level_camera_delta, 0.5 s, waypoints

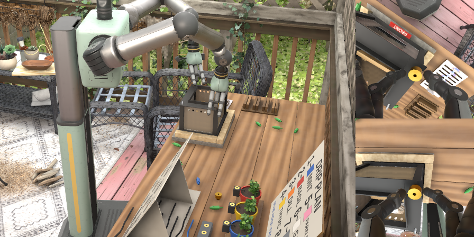R 191 911 1853, -5 99 15, -20 14 -97, 30, tips 0 -25 145, 23 102 129, 0 23 147, -23 102 130. L 98 911 2110, 5 99 -15, -20 16 97, 31, tips 0 26 145, 23 -100 132, 0 -23 146, -23 -103 129. Base. Camera 1113, 1 47 88, 100 -2 0

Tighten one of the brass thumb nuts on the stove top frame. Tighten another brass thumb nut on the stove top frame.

R502502500506377482495t500504500i500500500m500496500r500501499 L500502500493377519497t500496500i500497498m500502500r500500500 B500500500
